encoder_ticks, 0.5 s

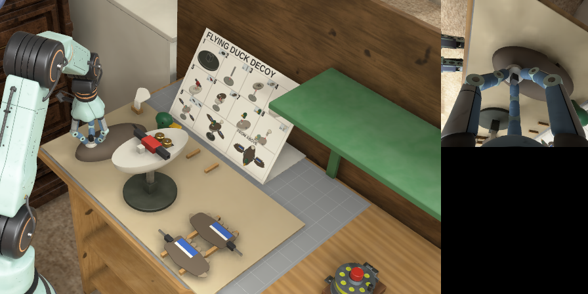R joints -35 15 107 -9 48 48, 363 256 66, 1 0 -100, 99 -12 1, 23, tips 0 -19 147, 18 10 147, -17 10 147. Torso joints 151. Base. Camera -365 -949 1268, 54 52 -66, 72 -69 6
1649,2222,3270,1941,2592,2591,23,0,-19,147,18,10,147,-17,10,147,151,0,0,2048

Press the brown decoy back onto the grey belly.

1649,2223,3269,1941,2592,2591,28,0,14,125,-23,-13,112,24,-13,111,151,0,0,2048
